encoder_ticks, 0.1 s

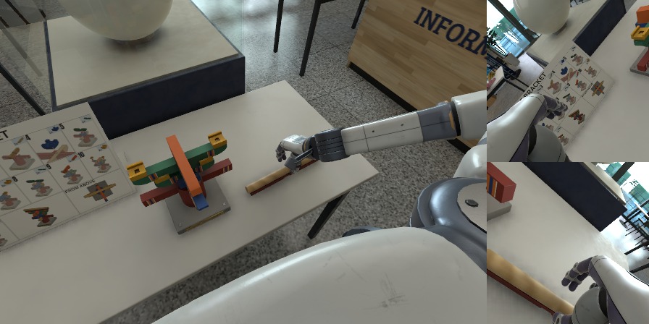R joints 71 79 -115 116 16 -34 80, 434 -365 808, 0 0 -100, 100 4 0, 40, tips 15 19 125, 23 75 126, 7 74 125, -10 40 66, -21 39 60. L joints 93 95 -92 130 -101 55 -161, 430 350 1044, 0 0 -100, -94 34 0, 96, tips 15 12 123, 21 -106 124, 4 -106 125, -13 -107 122, -28 -104 102. Torso joints 735. Base. Camera 114 -34 1436, 51 -27 -82, -47 -88 0
2852,2949,741,3368,2231,1656,2953,40,15,19,125,23,75,126,7,74,125,-10,40,66,-21,39,60,3111,3125,996,3522,900,2677,211,96,15,12,123,21,-106,124,4,-106,125,-13,-107,122,-28,-104,102,735,0,0,2048

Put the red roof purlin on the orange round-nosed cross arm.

2854,2950,741,3367,2236,1656,2949,40,15,19,125,23,75,126,6,74,125,-10,40,66,-21,39,60,3111,3125,996,3522,900,2677,211,96,15,12,123,21,-106,124,4,-106,125,-13,-107,122,-28,-104,102,735,0,0,2048
